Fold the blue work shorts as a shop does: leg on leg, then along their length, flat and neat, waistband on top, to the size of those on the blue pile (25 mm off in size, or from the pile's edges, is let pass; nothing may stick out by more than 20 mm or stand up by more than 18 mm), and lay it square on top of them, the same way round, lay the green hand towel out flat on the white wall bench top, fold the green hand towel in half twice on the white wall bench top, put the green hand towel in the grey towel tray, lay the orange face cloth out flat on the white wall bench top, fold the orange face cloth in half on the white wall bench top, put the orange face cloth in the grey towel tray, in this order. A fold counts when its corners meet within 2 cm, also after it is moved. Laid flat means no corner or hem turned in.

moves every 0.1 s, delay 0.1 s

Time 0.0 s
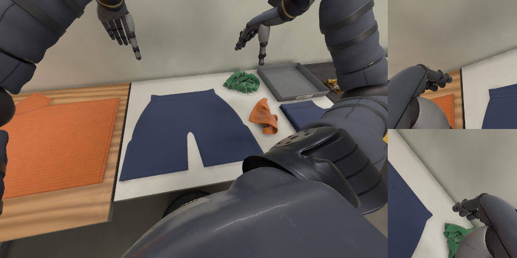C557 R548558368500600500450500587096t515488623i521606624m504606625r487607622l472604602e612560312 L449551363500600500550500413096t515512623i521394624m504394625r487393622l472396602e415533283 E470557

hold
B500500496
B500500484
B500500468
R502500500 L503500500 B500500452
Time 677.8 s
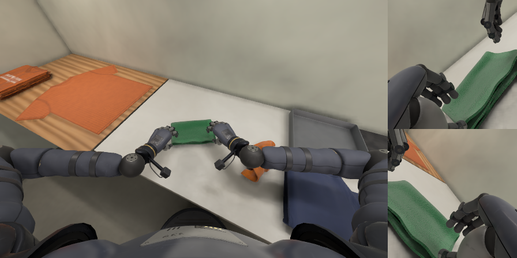C551 R521621339478586545452450572036t515522624i521572626m504573625r488573622l472575609e621573281 L475622333521587546456550425036t515479625i521427625m504428625r487427622l473425609e376569280 E500552

R505498510495485495500m500503500r500503500l500503500 L494498510495513505500t500503500i500497500m500497500r500497500l500497500
R504499509496485494500t500497500i500503500l500503500 L495499509495512505500t500503500m500497500l500497500
R504499508496486494500t500497500i500503500m500503500r500503500l500503500 L496499508495512504500t500503500i500497500m500497500r500497500l500497500
R504500509495486495500 L497499509495512504500
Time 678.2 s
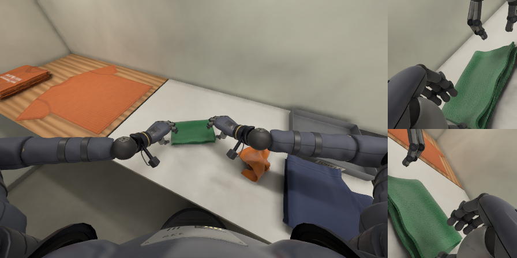C551 R523621343477591534433459563043t514518624i521576626m504576625r488576622l472579609e623562283 L473622336521591535439541432043t515482625i521424625m504424625r487424622l472421609e375560280 E500552

R504500510495486495500t501497500i500502500m500503500r500503500l500503500 L496499510496512505500t500503500i500497500m500497500r500497500l500497500e506471512
R503500510495486495500 L496500510496512505500l500498500
R503500510495486495500t500497500i500503500m500503500r500503500l500502500 L496500510495512505500t500503500i500497500m500497500r500497500l500497500
R505499511496486495500t500498500 L496500511495513505500
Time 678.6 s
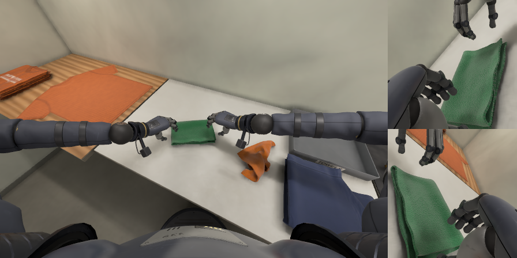C551 R525621346477595523419469549049t515515624i521578626m504579625r488579622l472582609e616542292 L471622340521595525425532442049t515485625i521421625m504421626r487421622l472418609e378546286 E500552

R506499512496486495500t500497500i500503500m500502500r500503500l500502500e461446523 L495500511495512505500t500503500i500498500m500498500r500497500l500498500
R506499511496488495500e470468516 L495500510496510504500
R505501508496490495500m500501500r500501500e482488510 L496499510497508503500i500499500l500499500
R504502507497491496500t500498500i500502500m500502500r500502500l500502500e487495508 L498499508497508503500t500502500i500498500m500498500r500498500l500498500e520479512
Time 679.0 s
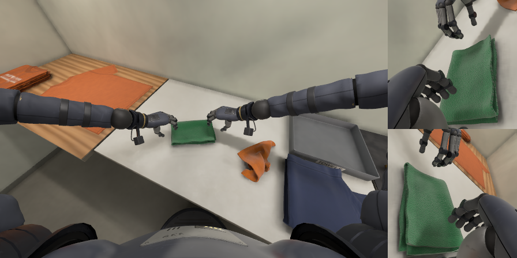C551 R527620351481597514409477534054t515512624i521581626m504581625r488582622l472584609e604527299 L469622344518597516415523454054t515488625i521419625m504419625r487418622l472416609e388530293 E500552

R504502508497490496500r500501500e486497509 L498500508497509504500r500499500e514489509
R504502509496489496500e485499510 L495502509496509505500e511497508
R504502510496488495500t500498500i500502500m500502500r500502500l500502500e483501511 L494503510495510505500t500502500i500498500m500498500r500498500l500499500e512499510
R504502512496487495500e482503512 L494502512495511505500e514499511
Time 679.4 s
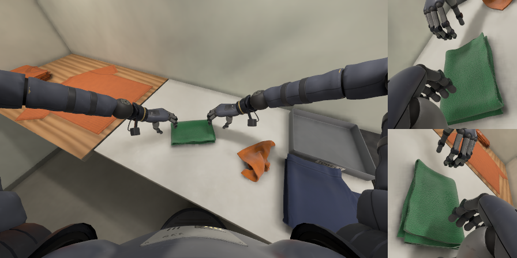C551 R529621354485599506403484520057t515511624i521583626m504583625r488583622l472586609e597527303 L467622348514599508408516464057t515489625i521417625m504417625r487417622l472414609e394527297 E500552

R504502511497489496500e485506511 L496501510496509504500r500499500e511501509
Re492504506 L499500505498505502500e506501505
R501500501499499499500
L500499499
